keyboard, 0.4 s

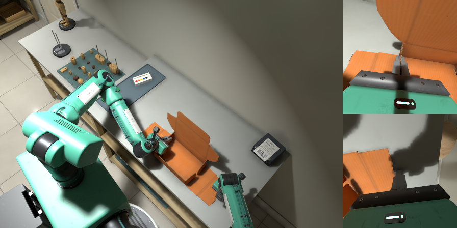R 245 1361 422, -1 100 -2, 70 -1 -71, 0. L -6 1333 725, 59 57 57, 70 0 -72, 2. Base. Camera 1380, 0 83 55, 100 0 0

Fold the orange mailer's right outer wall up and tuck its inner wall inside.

R> a10 f3 w10 L> x2 B 0 0 -0.1
